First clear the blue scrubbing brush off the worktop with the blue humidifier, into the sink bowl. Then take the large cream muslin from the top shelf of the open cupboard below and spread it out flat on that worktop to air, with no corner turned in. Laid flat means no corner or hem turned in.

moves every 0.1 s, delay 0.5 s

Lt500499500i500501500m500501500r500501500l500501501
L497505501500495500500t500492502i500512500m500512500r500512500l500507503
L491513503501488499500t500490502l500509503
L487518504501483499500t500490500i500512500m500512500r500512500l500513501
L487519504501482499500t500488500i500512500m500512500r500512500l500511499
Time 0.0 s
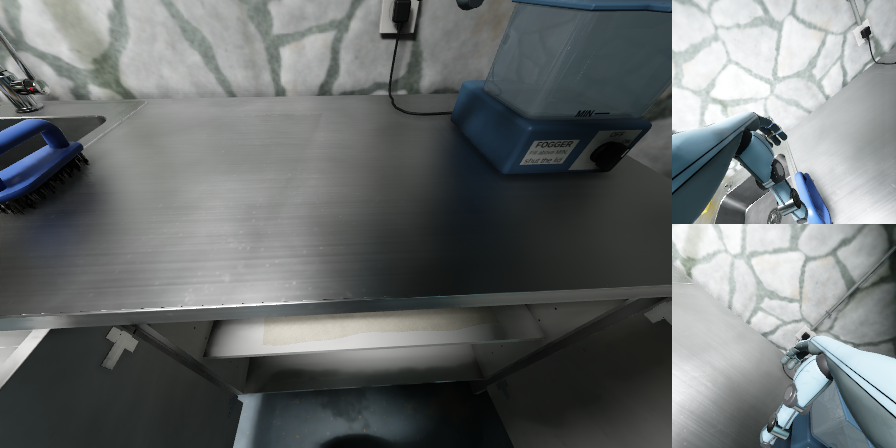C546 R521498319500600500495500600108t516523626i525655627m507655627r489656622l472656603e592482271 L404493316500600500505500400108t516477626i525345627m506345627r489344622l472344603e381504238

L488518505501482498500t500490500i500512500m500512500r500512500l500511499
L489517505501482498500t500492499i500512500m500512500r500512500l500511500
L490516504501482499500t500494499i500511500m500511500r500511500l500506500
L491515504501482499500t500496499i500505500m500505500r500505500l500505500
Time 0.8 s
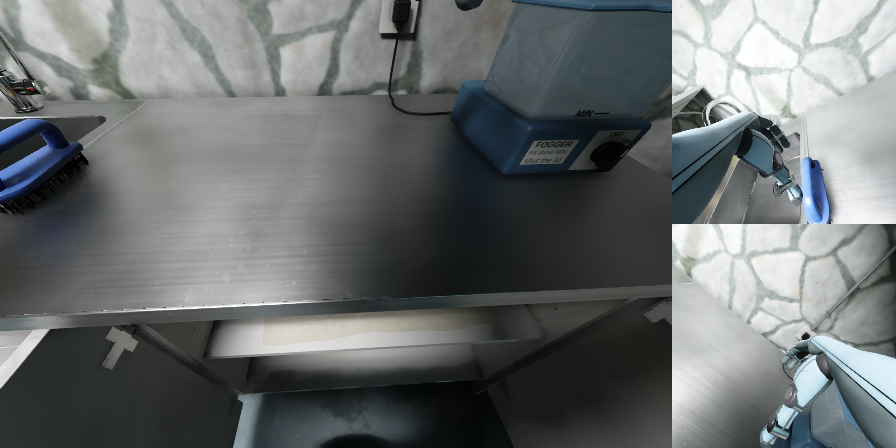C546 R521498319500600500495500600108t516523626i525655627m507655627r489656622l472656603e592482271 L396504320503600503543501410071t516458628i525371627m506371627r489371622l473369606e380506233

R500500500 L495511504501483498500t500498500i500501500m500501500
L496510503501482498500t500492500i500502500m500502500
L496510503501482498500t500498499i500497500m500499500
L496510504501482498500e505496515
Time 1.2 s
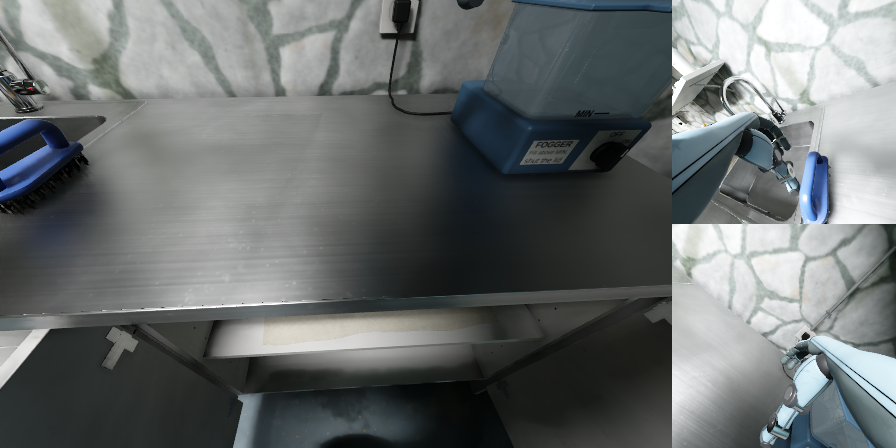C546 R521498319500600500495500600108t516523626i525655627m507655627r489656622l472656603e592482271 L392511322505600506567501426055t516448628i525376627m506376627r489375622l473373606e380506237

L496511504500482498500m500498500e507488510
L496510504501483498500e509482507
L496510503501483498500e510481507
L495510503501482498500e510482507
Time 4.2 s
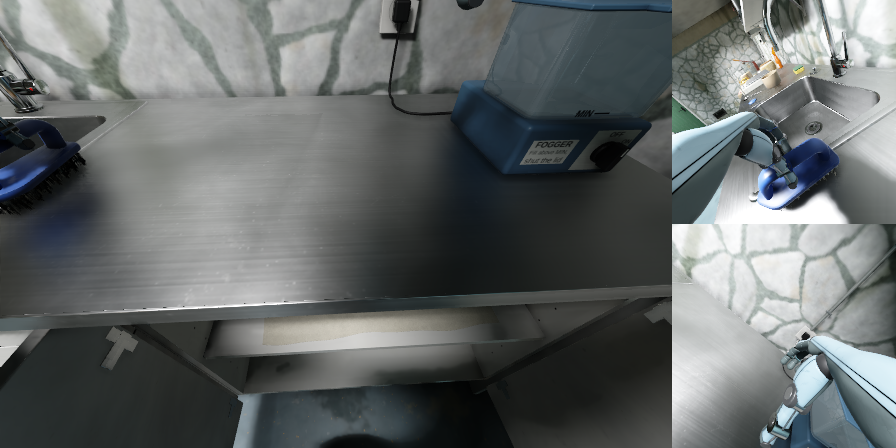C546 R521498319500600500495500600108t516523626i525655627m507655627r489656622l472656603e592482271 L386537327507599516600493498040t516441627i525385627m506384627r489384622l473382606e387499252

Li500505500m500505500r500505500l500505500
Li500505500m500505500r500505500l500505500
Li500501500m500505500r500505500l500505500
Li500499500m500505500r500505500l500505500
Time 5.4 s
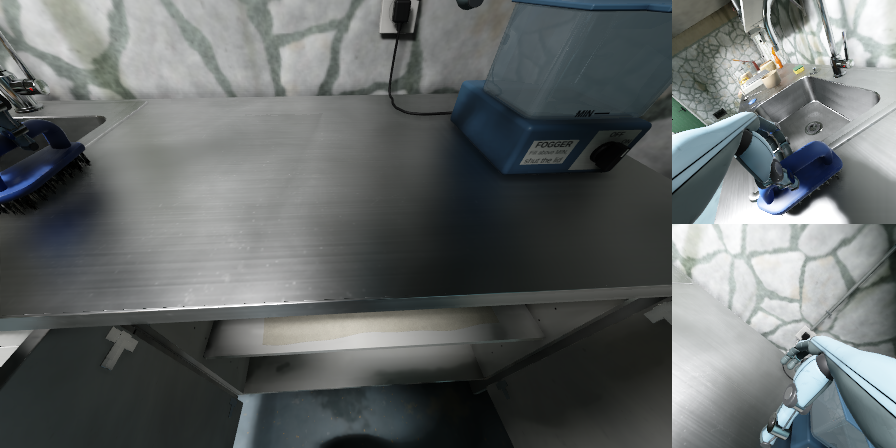C546 R521498319500600500495500600108t516523626i525655627m507655627r489656622l472656603e592482271 L386537327507599516600493498028t516444628i525396628m506403628r489403623l472401606e387499252

L500493499
L500483500t500489497
L500476500
L501474499
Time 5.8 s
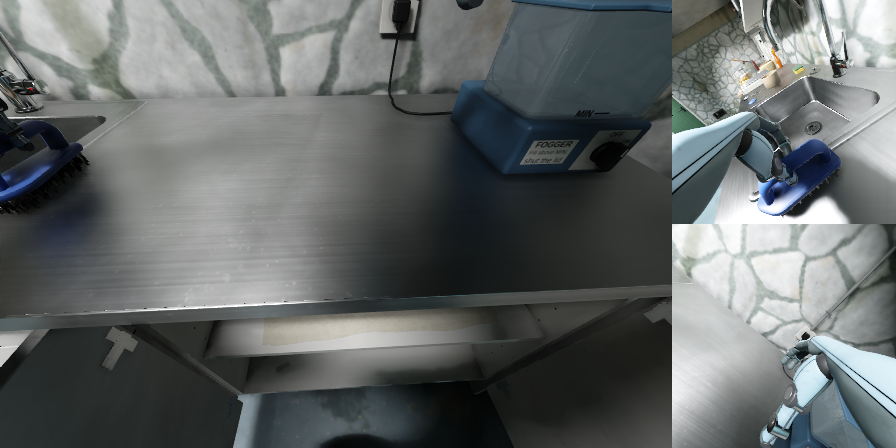C546 R521498319500600500495500600108t516523626i525655627m507655627r489656622l472656603e592482271 L386537327507599516600493498020t516435628i525397627m506401628r489402623l472403606e387499252

L501482499
L500492500
L500498500
hold
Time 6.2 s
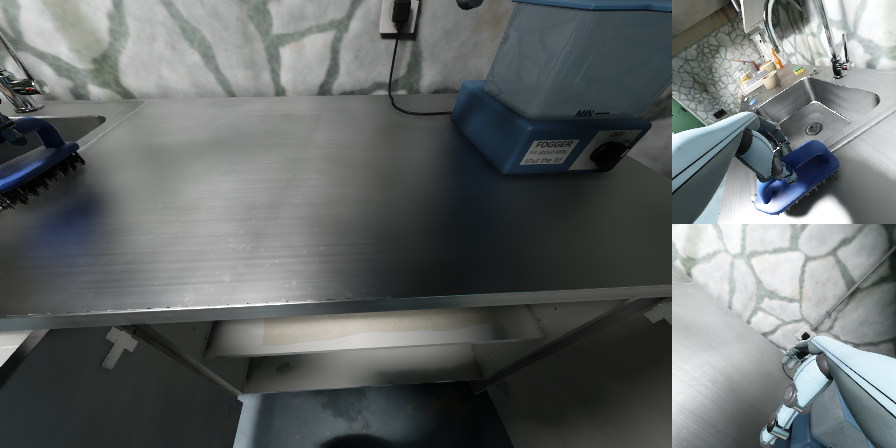C546 R521498319500600500495500600108t516523626i525655627m507655627r489656622l472656603e592482271 L386533327507599516600493498019t516434628i525396627m506401627r489403623l472403606e388498253

hold
L487499504500504500500
L466499511500511499500
L451499514500515499500
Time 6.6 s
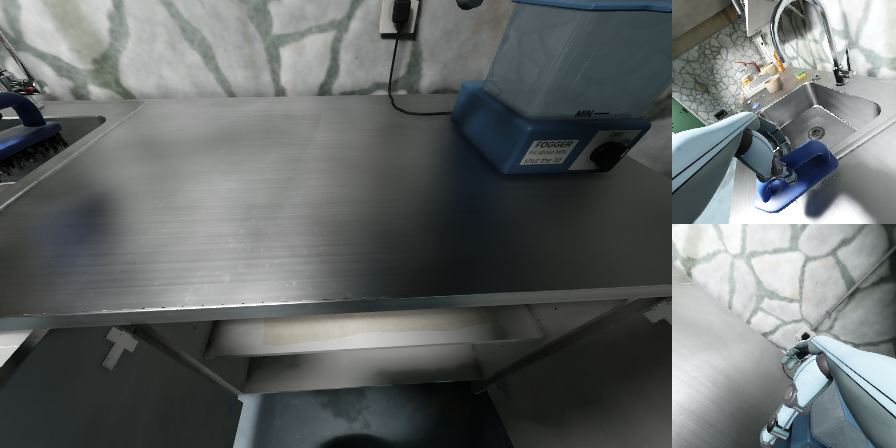C546 R521498319500600500495500600108t516523626i525655627m507655627r489656622l472656603e592482271 L386526327507599516600493498019t516434628i525396627m506401627r489403623l472403606e389496253

L447499515501515500500
L448499515501513500500e494506489
L449499515501511500500e497503495
L450503514501509500500e498505500
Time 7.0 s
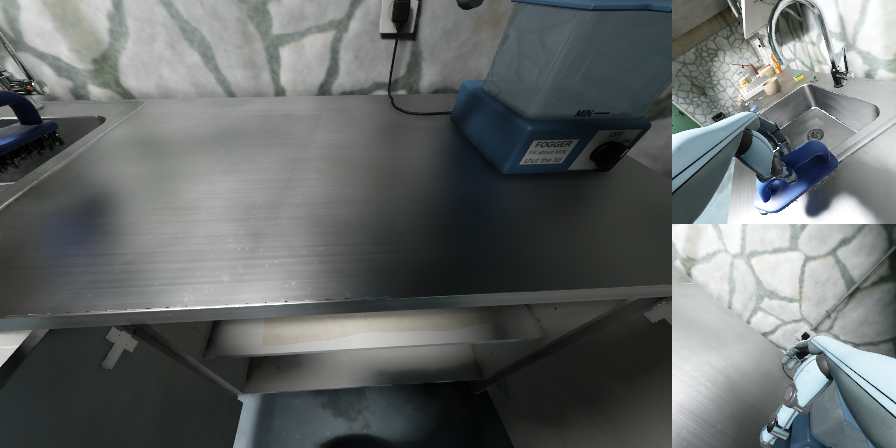C546 R521498319500600500495500600108t516523626i525655627m507655627r489656622l472656603e592482271 L382526328508599515600493494019t516434628i525396627m506401627r489403623l472403606e388497252

L451511513501508501500e499505504
L461524511501506501500e498507502
L477538506501503501500e495510497
L489548502
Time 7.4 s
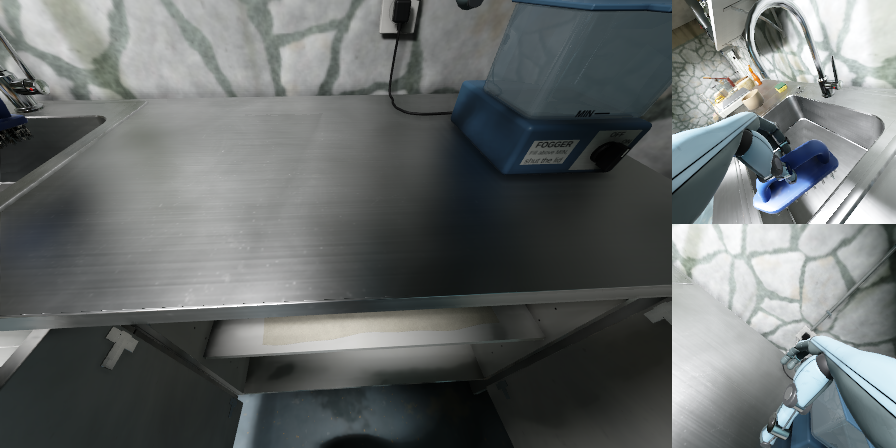C546 R521498319500600500495500600108t516523626i525655627m507655627r489656622l472656603e592482271 L360526335513598512596491473019t516434628i525396627m506401627r489403623l472403606e385501247

L496552500
L499553500501500500500
L500553499
L501550499
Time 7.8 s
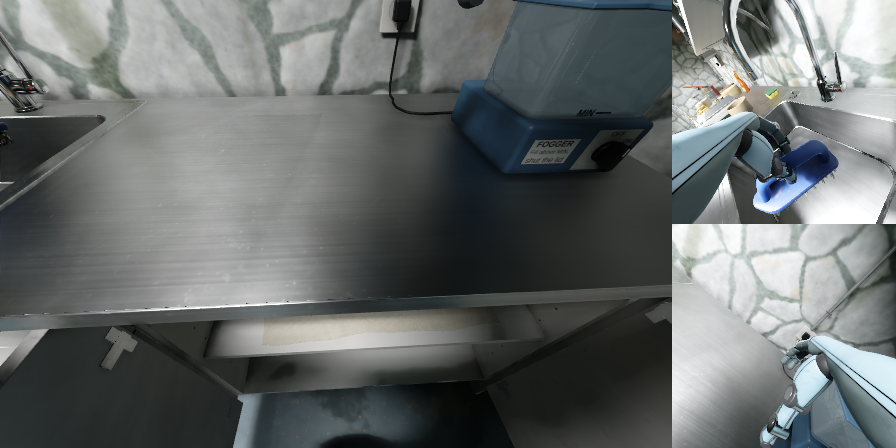C546 R521498319500600500495500600108t516523626i525655627m507655627r489656622l472656603e592482271 L342533340514598511592491463019t516434628i525396627m506401627r489403623l472403606e384502248

L500547499
L500539499
L501529500
L501517500
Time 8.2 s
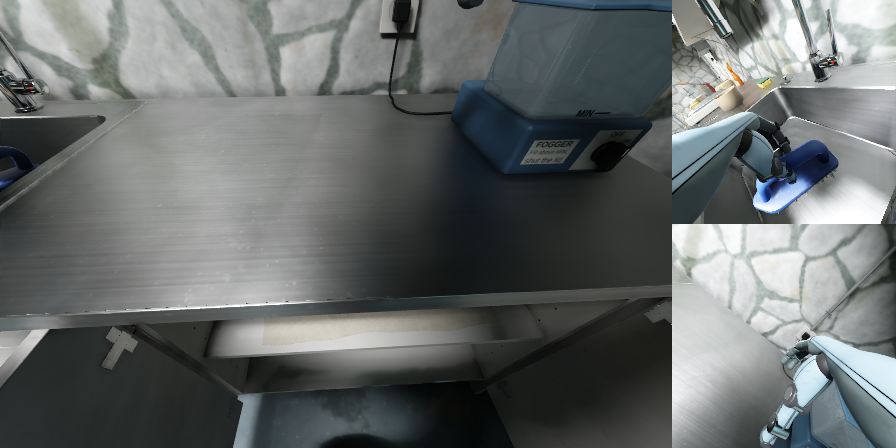C546 R521498319500600500495500600108t516523626i525655627m507655627r489656622l472656603e592482271 L340556341514598511592492462019t516434628i525396627m506401627r489403623l472403606e382508246

L500506499
Le501497501
hold
hold
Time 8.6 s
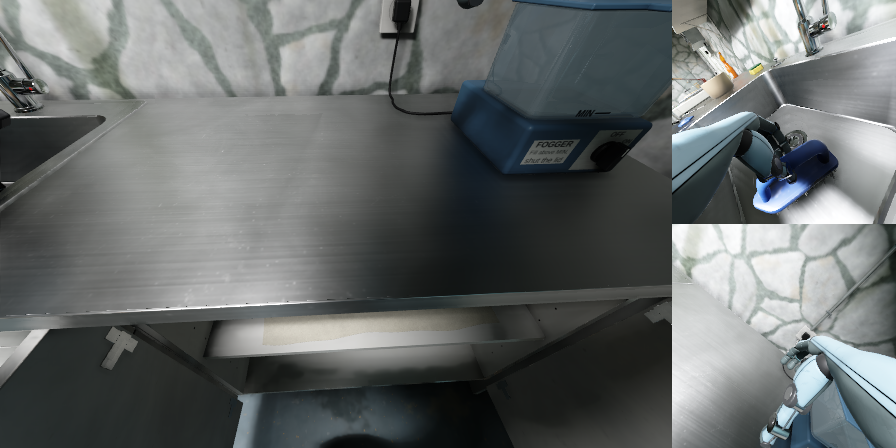C546 R521498319500600500495500600108t516523626i525655627m507655627r489656622l472656603e592482271 L340576341514598512592492462019t516434628i525396627m506401627r489403623l472403606e381512247

Lt500493498m500504499
Lt500496499i500503499m500502499r500501499
Lt500501500i500499500m500499500r500499500
Lt500503500i500497500m500497500r500497500l500497500
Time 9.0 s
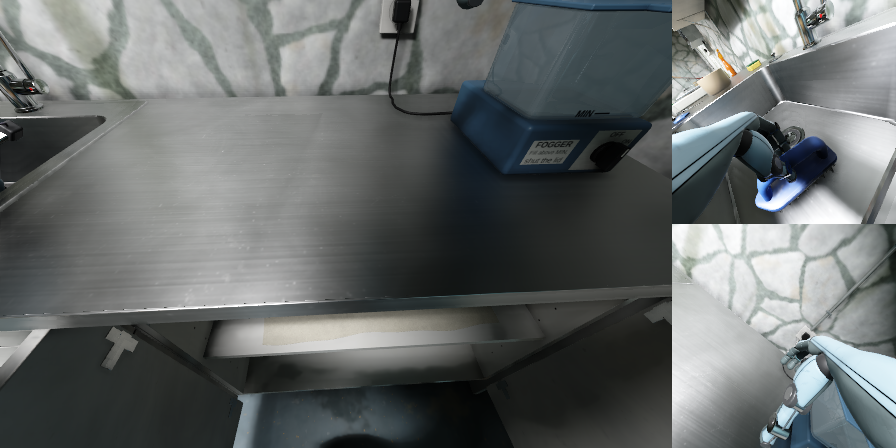C546 R521498319500600500495500600108t516523626i525655627m507655627r489656622l472656603e592482271 L340579341514598512592492462017t516432627i525396627m506401627r489403623l472403606e381512248

Lt500504501i500495500m500496500r500496500l500495500
Lt500507500i500488500m500491500r500482500l500484500
Lt500510500i500486500m500484500r500483500l500485501
Lt500506500i500492500m500485500r500487500l501487500
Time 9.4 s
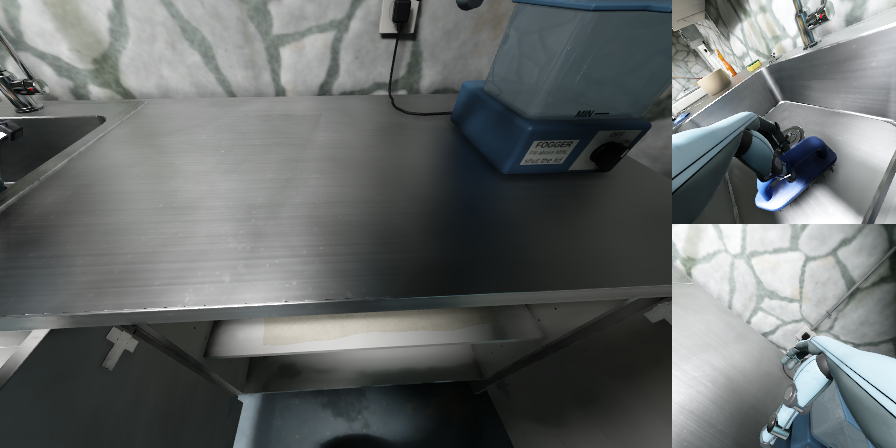C546 R521498319500600500495500600108t516523626i525655627m507655627r489656622l472656603e592482271 L340579341514598512592492462017t516432627i525396627m507401627r489403623l472403606e381512248

Lt500499500r500494499l500490499
Lm500498500l500493499
Lt500497498
hold
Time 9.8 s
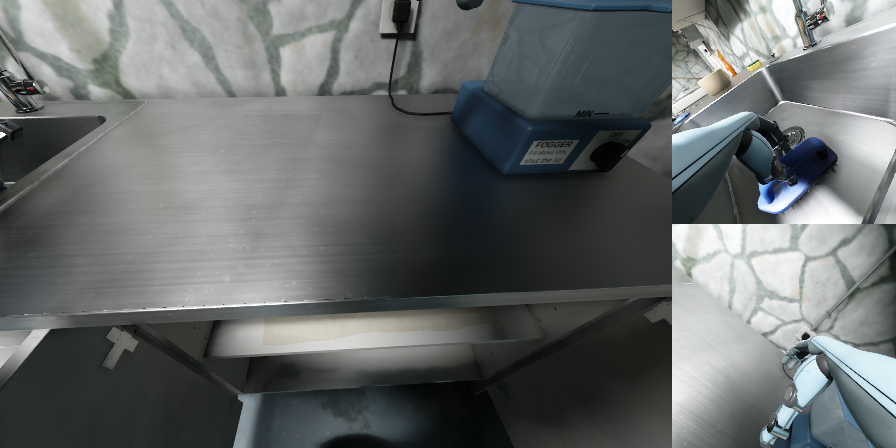C546 R521498319500600500495500600108t516523626i525655627m507655627r489656622l472656603e592482271 L340579341514598512592492462032t516438628i525387628m507393628r489390623l472392607e381512248

hold
hold
hold
hold
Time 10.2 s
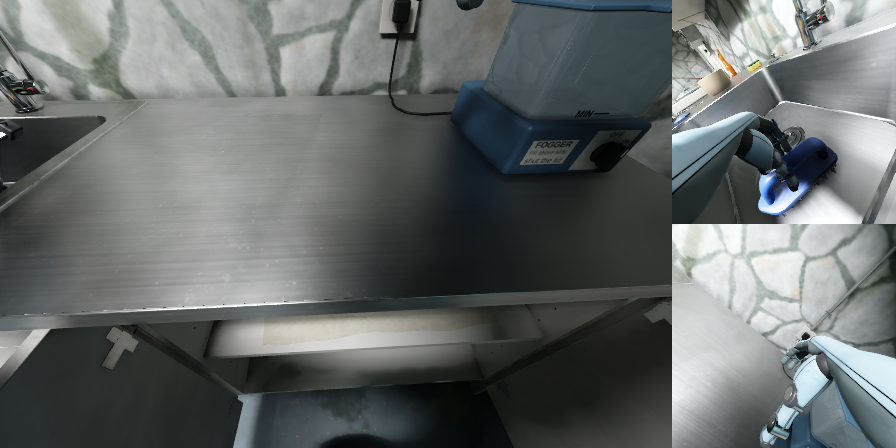C546 R521498319500600500495500600108t516523626i525655627m507655627r489656622l472656603e592482271 L340579341514598512592492462044t516441629i525382628m507381628r489381622l472379606e381512248

hold
R500495498e499499503 L500495500e499499499
R500489497e498497506 L500488499e499496497
R501483497501500500500e498492505 L500482499e499491496
R501479498e497487503 L501478499501500500500e500487497
R500474499e495485503 L501474499e500486496
R500477499e495485503 L500476500e500487497
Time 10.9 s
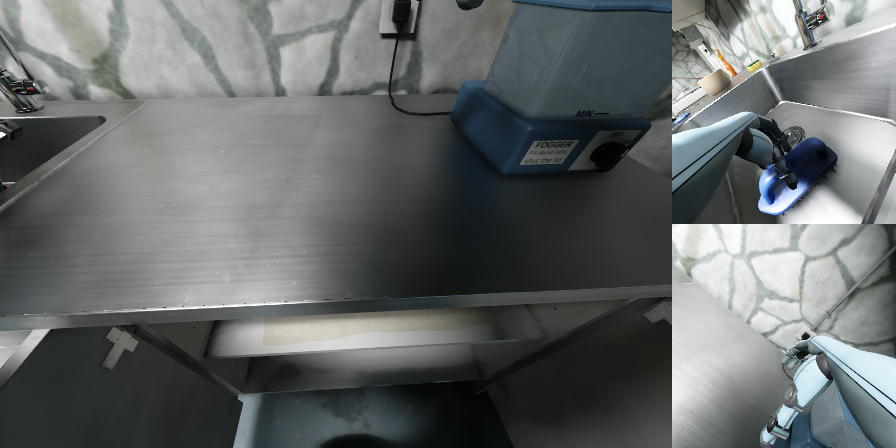C546 R521498319500600500495500600108t516523626i525655627m507655627r489656622l472656603e592482271 L340579341514598512592492462042t516440627i525382628m507382628r489381622l472378606e381512248

R500479500e497484501 L500478500e500485499
R501478500e498482499 L500477500e501484499
R501478499e498482498 L501477500e501483499
R500479499e498483498 L500480499e501484499
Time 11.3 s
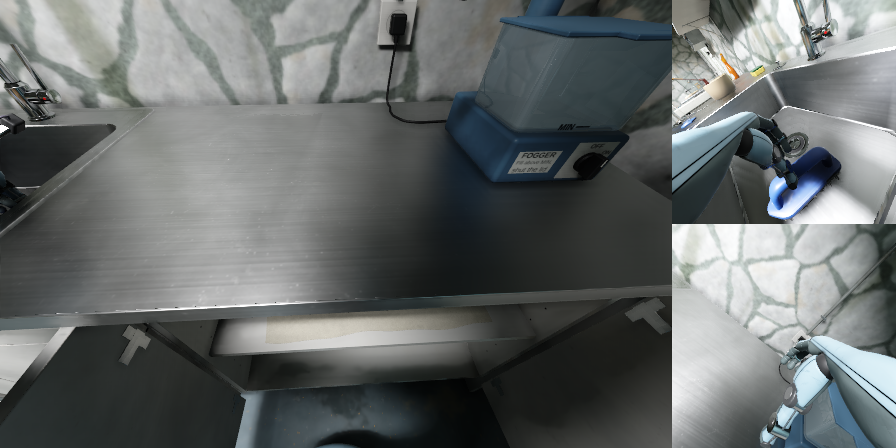C546 R521497322500600501495499600108t516523626i525655627m507655627r489656622l472656603e591486276 L340577344514598513592492462042t516440627i525382628m507382628r489381622l472378606e380515250

R500481500e498484499 L500481500e501486499
R500480500e498484499 L500480500e501486499
R500481500e498484499 L501481500e501486500
R500482500e499484499 L500481500e501487500
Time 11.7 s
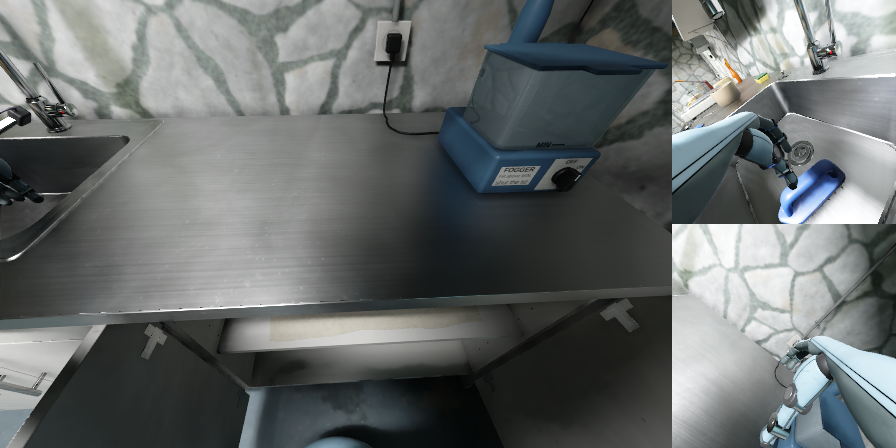C546 R521496326500600501495499600108t516523626i525655627m507655627r489656622l472656603e589488281 L340576349514598513592492462042t516440627i525382628m507382628r489381622l472378606e380519254

R500481500e498483499 L500481500e501487500
R500480500e498484500 L500480500e501487500
R501480501e497484500 L501480500e501487500
R501481501e497485501 L500481500e501489500
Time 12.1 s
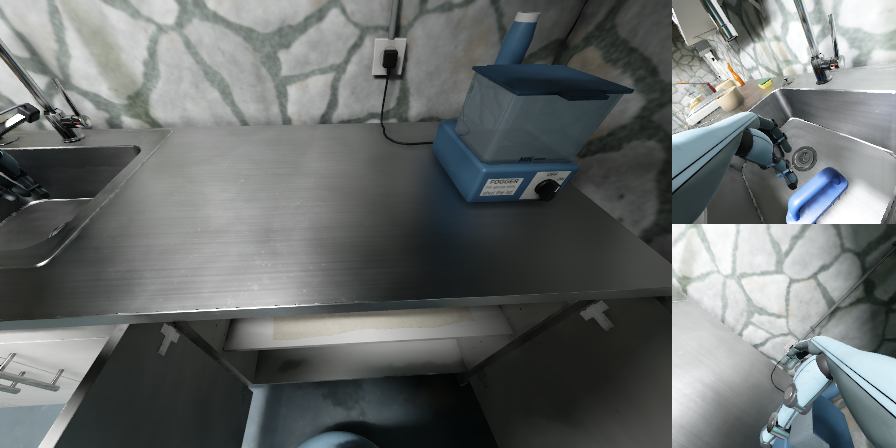C546 R520496330500600501495499600108t516523626i525655627m507655627r489656622l472656603e588490284 L340577353514598513592492462042t516440627i525382628m507382628r489381622l472378606e381521257

R500482501e497486502 L501482500e501490501
R500485501500500500500e498487502 L500486500499500500500e502491501
R500491501e498493504 L500491500e501497501
R500498501e497501505 Le501504500
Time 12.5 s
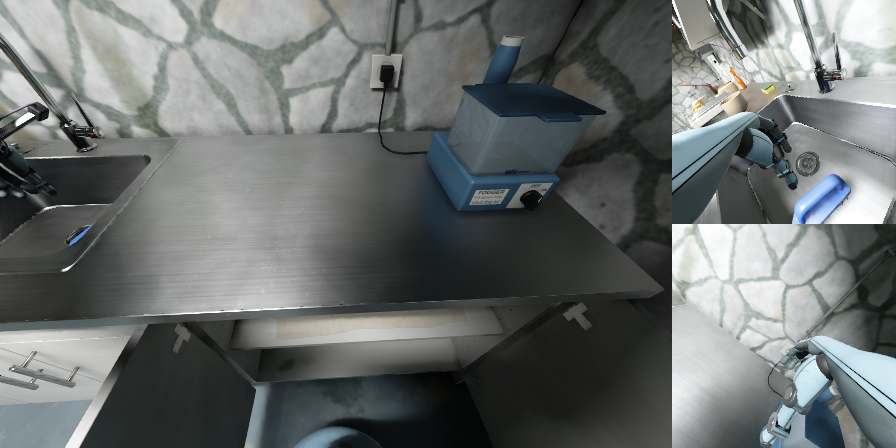C546 R520497334500600501495499600108t516523626i525655627m507655627r489656622l472656603e587492288 L339578356514598513592492462042t516440627i525382628m507382628r489381622l472378606e381525261

L500500500
hold
hold
hold
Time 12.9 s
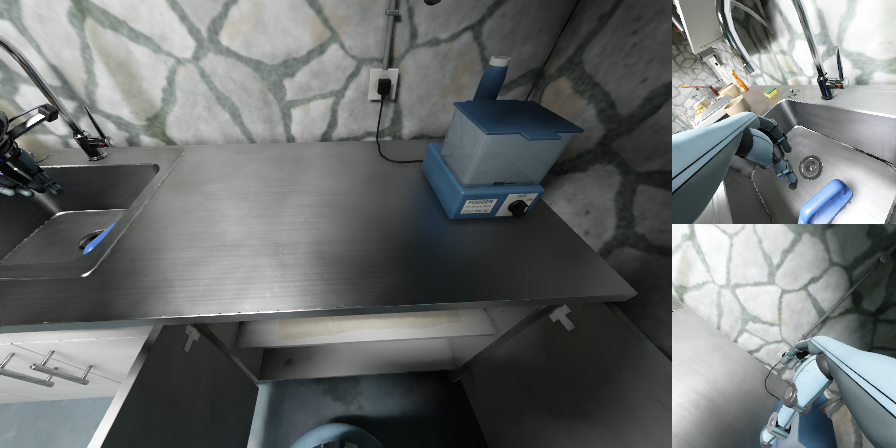C546 R520499337500600501495499600108t516523626i525655627m507655627r489656622l472656603e586495291 L339580360514598512592491462042t516440627i525382628m507382628r489381622l472378606e382529264

R505518505505495503500t500505500i500494500m500494500r500494500l500497503e524514491 L509500499504507501500
R510537510511491507500t500509502i500488500m500488500r500488500l500491503 L517502499508514501500
R515544510513489508500t500510501i500488500m500488500r500488500 L522500497509516501500
R514544510513489508500t500510500i500488500m500488500r500488500l500488500 L522500497509517500500
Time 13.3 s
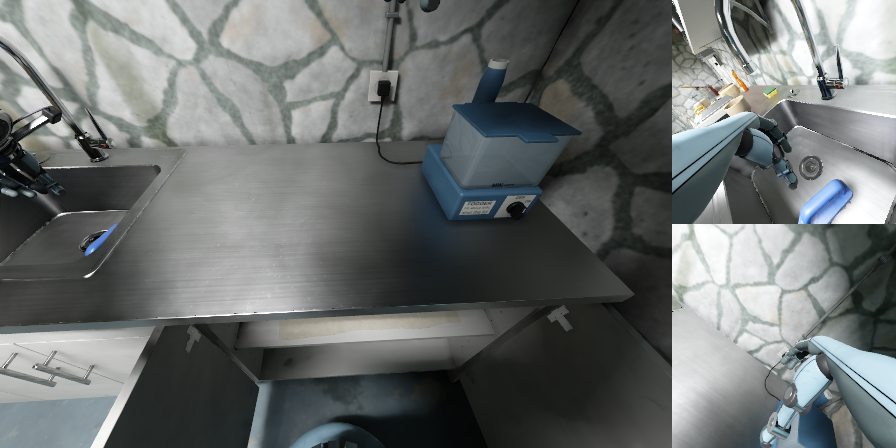C546 R520500338500600501495499600108t516523626i525655627m507655627r489656622l472656603e585496293 L339580360514598512592491463042t516440627i525382628m507382628r489381622l472378606e382531264

R512545511513489508500t500512500i500488500m500488500r500488500l500489499 L520502498509517500500
R512545510513490508500i500488500m500488500r500488500l500489499 L520502498510516500500
R515545507514491507500i500488500m500488500r500488500l500489499 L521501498510516500500
R516545504515491507500t500505499i500488500m500488500r500488500l500488500 L520501498509516500500
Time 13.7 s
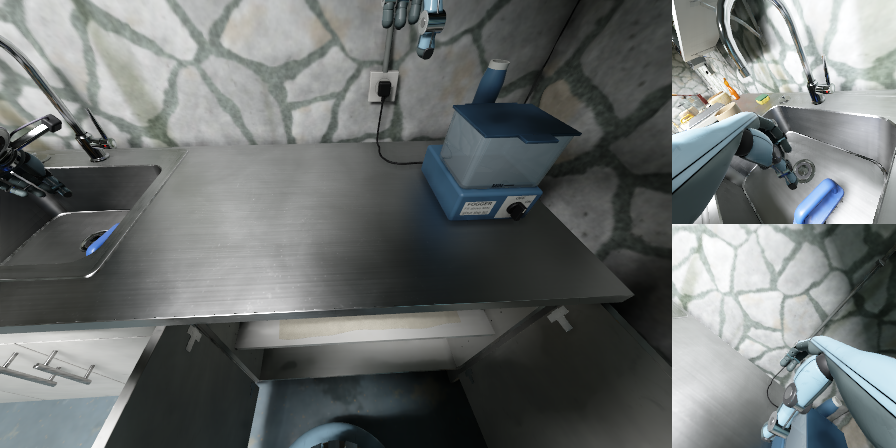C546 R522510341494599511487488598100t516529627i525646627m506646627r489647622l472649607e594502289 L344581360514597517587496450042t516440627i525382628m507382628r489381622l472378606e379530259

R516541499514493506500t500507500i500489500m500489500r500489500l500489500 L517501498508515500500
R515537495513495505500t500511500i500495500m500495500r500495500l500495500e512505466 L515501499507513500500
R515533493512497504500t500511500i500497500m500497500r500497500l500498500e509510474 L514501499507511500500
R515531489511498503500t500511499l500499500e507516478 L514501499506511500500
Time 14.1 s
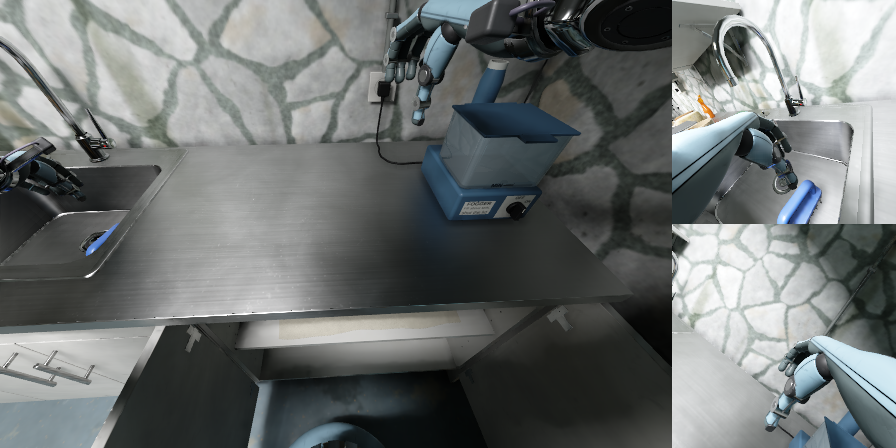C546 R527530347480594528474467591074t516540628i525631627m506631627r489631622l472634606e613518274 L353582359519595526571505430042t516440627i525382628m507382628r489381622l472378606e376526247

R516528487511500503500t500501500i500497500m500498500e508526478 L514502499506511500500
R518527484512501503500t500504499i500499500m500499500e509536474 L513501499506511500500
R522527477513503504500t500504500i500498500m500498500 L515503499507512500500
R526527470515506504500i500501500m501500500e503555451 L518501499508514501500
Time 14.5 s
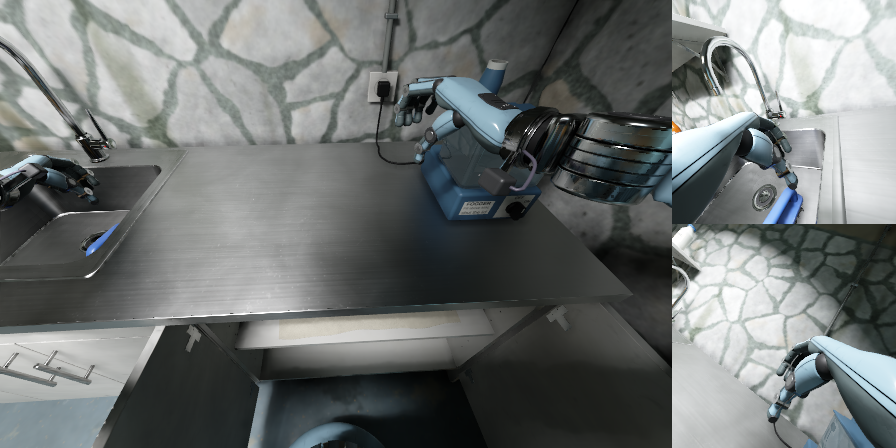C546 R533546347469584545469446579053t516550628i525619627m506620627r489620622l472622606e621523256 L361582359525591533555515418042t516440627i525382628m507382628r489381622l472378606e376524242

R529526465515509503500m500501500e497551442 L519503497508515501500
R530523462515510503500m500501500e488548435 L519501497510515501500
R531523460515511503500e481541434 L522503494510515501500
R531523459515512502500e480526444 L525503489511515502500
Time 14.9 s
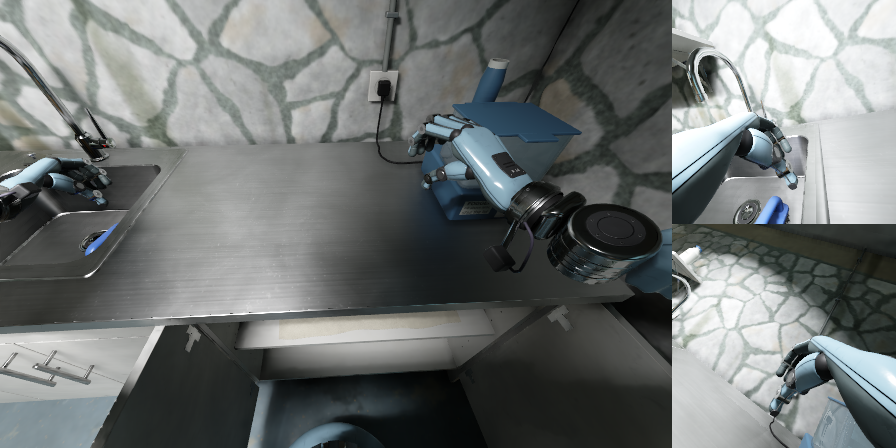C546 R540558341465573559472432567044t516557627i525617627m506618627r489619622l472622606e625535245 L367583359530588536540523411042t516440627i525382628m507382628r489381622l472378606e375526239

R531524461513513502500e482513456 L531502480512513503500e498527478
R531524463511514502500 L535502471512509505500
R533524464509516501500 L536501461512503506500
R535524466506517500500 L534500455511498507500
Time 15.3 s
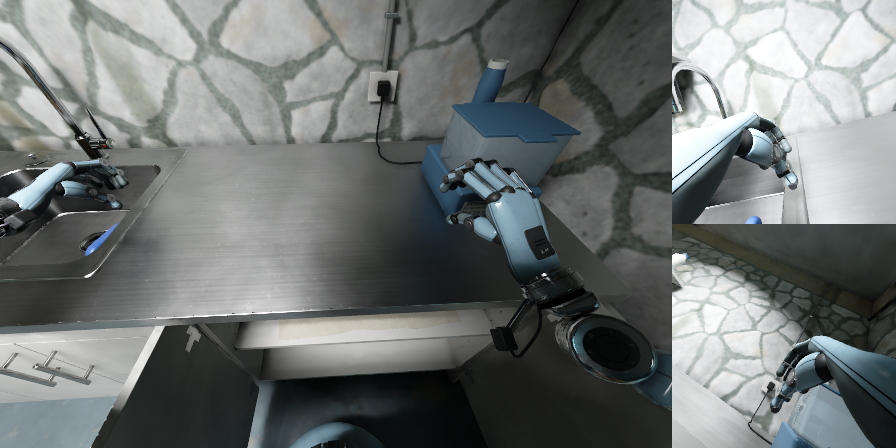C546 R553568326471555578483417553041t516560628i525618627m507618627r489619622l472622606e623557220 L376584358538584540518536408042t516440627i525382628m507382628r489381622l472378606e374534237

R535524468505518500500 L530499451509493507500
R536525469504519500500 L529498450508490507500
R537525470503519500500 L529498450508489507500
R535527473502518501500 L529499451508489506500
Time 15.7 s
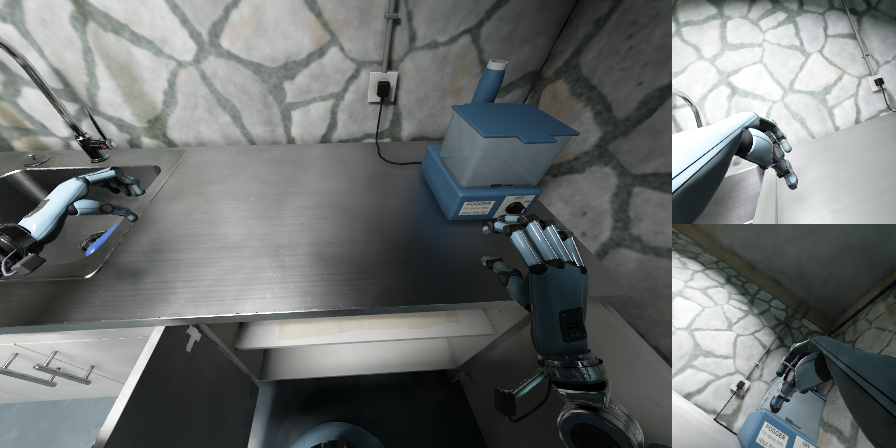C546 R567577310486539591494408538041t516560628i525618627m507618627r489619622l472622606e615565199 L390585348539578548500552415042t516440627i525382628m507382628r489381622l472378606e374545227

R527536480497515502500 L532502452508490506500
R519545489491511503500 L535504454507491506500
R513549496487508504500 L538507458507493505500
R508551499485505505500 L541510462507494504500
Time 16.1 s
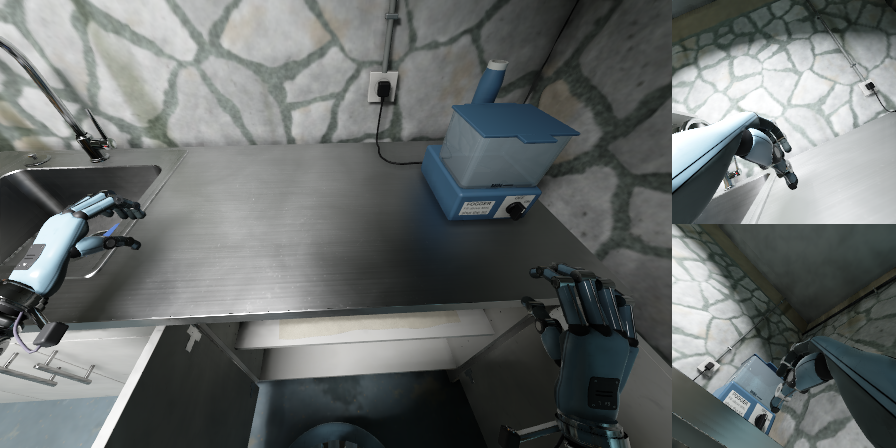C546 R583587296511532594503405532041t516560628i525618627m507618627r489619622l472622606e607568187 L402584328524574563504564423042t516440627i525382628m507382628r489381622l472378606e384567200

R506551502483503506500e493510500 L543513464507495504500
R506550506482502506500 L544514466507497504500
R505549511482502505500 L544514467507498503500
R504547516482501505500 L542517468506498503500
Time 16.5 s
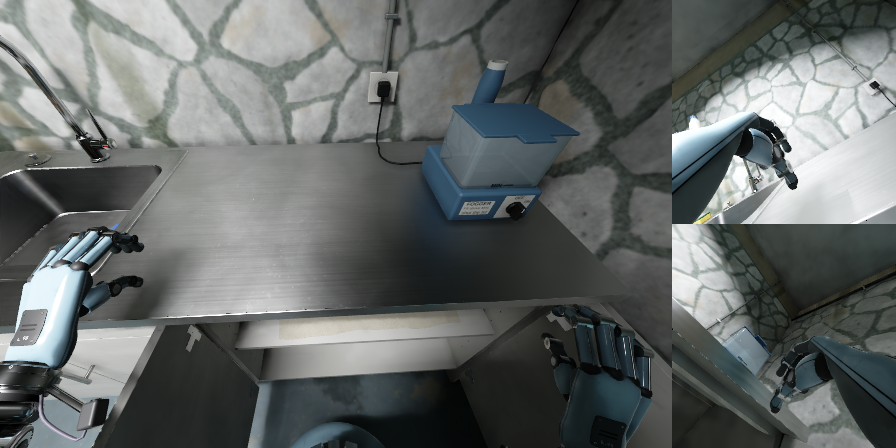C546 R594604288527540588512408538041t516560628i525618627m507618627r489619622l472622606e599573182 L414585307505568573508573432042t516440627i525382628m507382628r489381622l472378606e412585176

R504545521482500506500 L535527475501498502500
R504542524482500506500e497515513 L525538484497500500500e511490495
R504540527482499506500e495517514 L514547493493501498500e486501499
R503539528482499506500e498517519 L506552499490502497500e475509502
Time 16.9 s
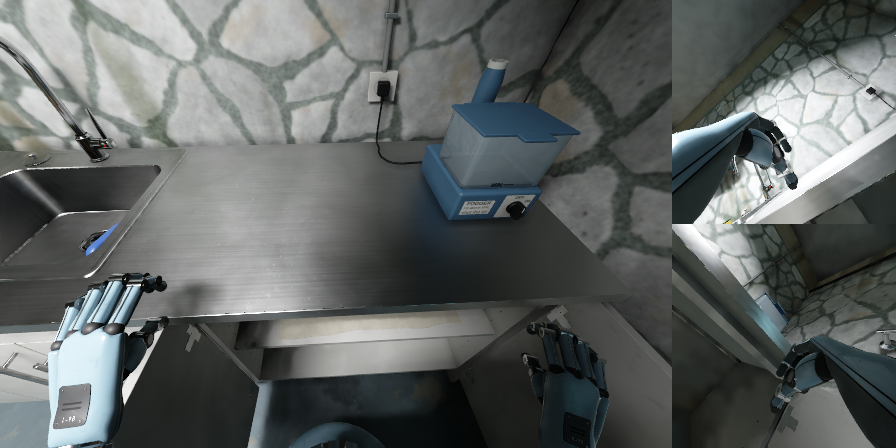C546 R597628289526562574521422558041t516560628i525618627m507618627r489619622l472622606e596578182 L431589291493559580508581441042t516440627i525382628m507382628r489381622l472378606e446585162

R504539528482499506500e501516525 L505553504488502497500e473513506
R503536526483499506500e504513528 L506553507487502498500e480515509
R501521516490499504500 L508552511487502499500e490518512
R500506506 L510549515486503499500e497521517
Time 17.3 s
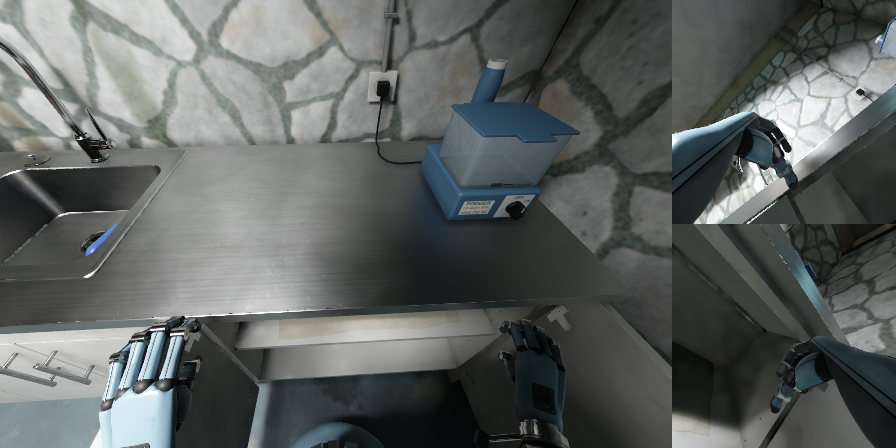C546 R598649298520581555527442577041t516560628i525618627m507618627r489619622l472622606e596584188 L443603281488558580507581442042t516440627i525382628m507382628r489381622l472378606e464577157

R500500500 L512546520486504498500e500523520
L514544525485504498500e500525523
L516543528485504499500
L516542529486504499500
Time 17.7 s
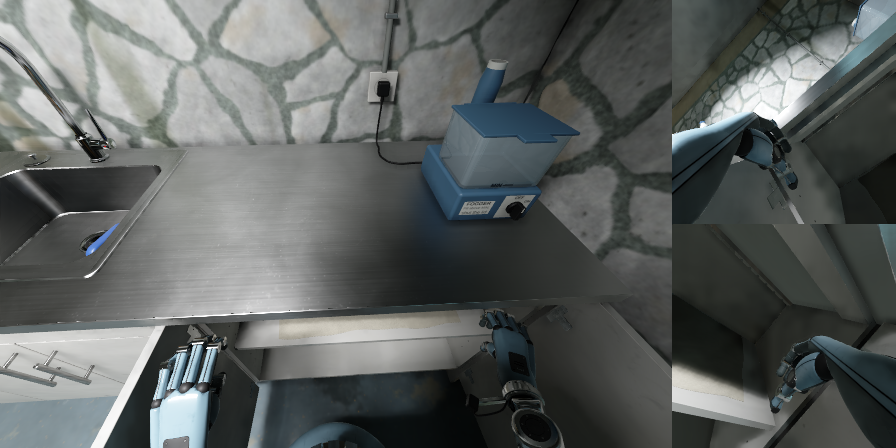C546 R599665308511594533530465589041t516560628i525618627m507618627r489619622l472622606e596591199 L446627282491572569508570429042t516440627i525382628m507382628r489381622l472378606e455582159

L516542529486504499500
L515538527486504499500
L510523517491503500500
hold
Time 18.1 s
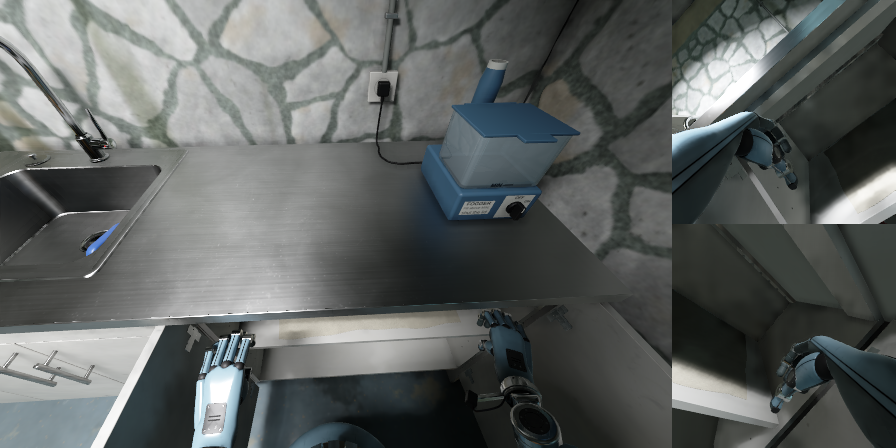C546 R599666309510594532530466589041t516560628i525618627m507618627r489619622l472622606e597592201 L452648291496585553505553415042t516440627i525382628m507382628r489381622l472378606e454593168

hold
hold
R500500500
hold
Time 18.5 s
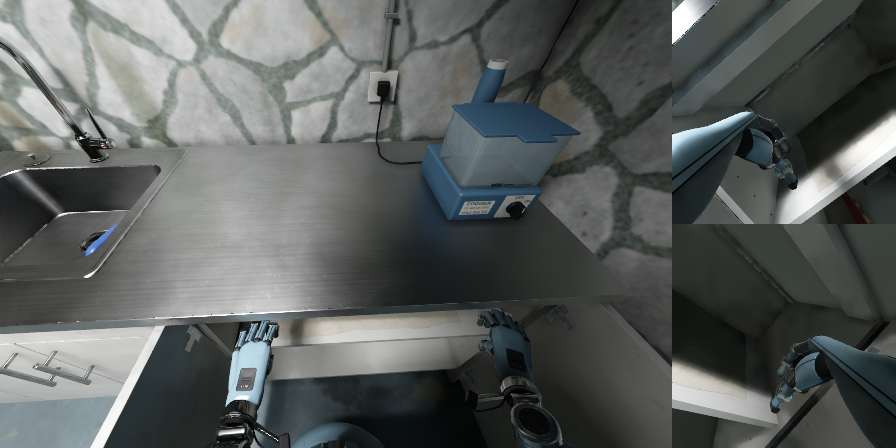C546 R599666309510594532530466589041t516560628i525618627m507618627r489619622l472622606e597592201 L459666302500594535500535406042t516440627i525382628m507382628r489381622l472378606e455604182

R500503500e492506496 L500503500
R500510500499500500500e478520489 L500510500e500508501
R500518499e466533485 L499518499e500515501
R500523499e457540487 L499523499e499519501
R500525499e447543492 L500525500e499520503
